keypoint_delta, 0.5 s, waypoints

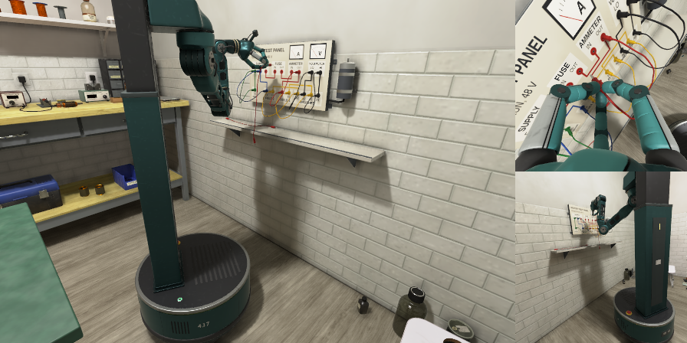R 39 -12 1393, 83 52 20, -34 76 -56, 5, tips 0 -11 149, 9 5 150, -9 5 150. Base. Camera 1133, 0 37 93, 100 -1 0

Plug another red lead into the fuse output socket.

R561522514467518547474510549t500504498i492496496m507496496
